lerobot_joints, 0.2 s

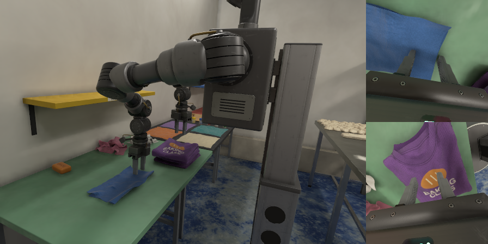R joints 97 41 -120 131 -67 -13 101, 383 -274 142, 0 0 -100, -97 25 0, 42. L joints 80 -5 -120 81 -62 -5 -3, 460 11 18, 0 4 -100, 0 -100 -4, 48. Torso joints 777. Base. Camera -48 778 467, 36 -90 -23, -92 -38 6
{"right_j1.pos": 96.8, "right_j2.pos": 40.9, "right_j3.pos": -120.2, "right_j4.pos": 130.8, "right_j5.pos": -66.6, "right_j6.pos": -12.5, "right_j7.pos": 100.6, "right_grip.pos": 38, "left_j1.pos": 80.2, "left_j2.pos": -5.2, "left_j3.pos": -120.2, "left_j4.pos": 80.5, "left_j5.pos": -62.0, "left_j6.pos": -5.1, "left_j7.pos": -2.5, "left_grip.pos": 44, "t1.pos": 776.7, "forward.pos": 0.0, "left.pos": 0.0, "turn_left.pos": 0.0}

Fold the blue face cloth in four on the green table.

{"right_j1.pos": 96.7, "right_j2.pos": 40.9, "right_j3.pos": -120.2, "right_j4.pos": 130.8, "right_j5.pos": -66.6, "right_j6.pos": -12.5, "right_j7.pos": 100.5, "right_grip.pos": 38, "left_j1.pos": 79.6, "left_j2.pos": -5.5, "left_j3.pos": -120.5, "left_j4.pos": 79.6, "left_j5.pos": -61.6, "left_j6.pos": -5.2, "left_j7.pos": -3.0, "left_grip.pos": 44, "t1.pos": 776.7, "forward.pos": 0.0, "left.pos": 0.0, "turn_left.pos": 0.0}
